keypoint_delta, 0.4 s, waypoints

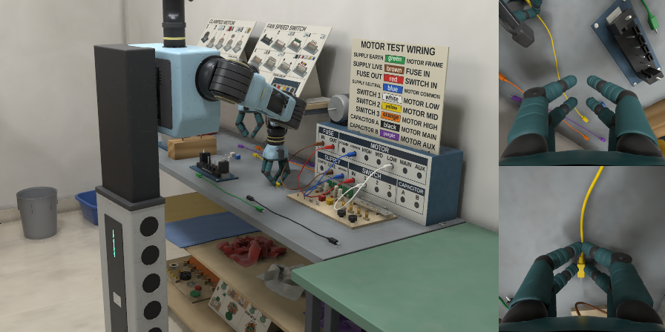R 94 622 2003, 0 100 0, 92 0 40, 0, tips 18 -4 130, 19 5 130, -19 10 131, -19 -12 131. L 5 486 2161, 0 100 0, -98 0 18, 13, tips 18 14 131, 19 -15 131, -19 -14 131, -19 14 131. Base. Camera 1437, 0 27 96, 100 -1 0

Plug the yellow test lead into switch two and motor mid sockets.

R500482501500500501500500501t500524485i500466474m500463473r500539473 L501501501495499500504499498t500501500i500500500m500500500 B500500500
